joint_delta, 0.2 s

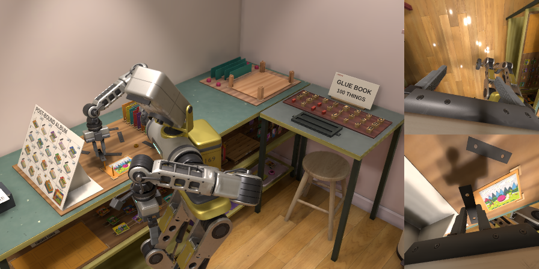R joints 34 110 -50 124 -72 66 -79, 270 -393 98, -1 20 -98, -100 -7 0, 22. L joints 23 117 6 116 127 -104 26, 271 379 329, 0 0 -100, 0 -100 0, 110. Torso joints 370. Base. Camera 472 1225 1185, -34 -77 -54, -91 41 -1

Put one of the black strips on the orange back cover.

R496480525545482527483494 B500500500
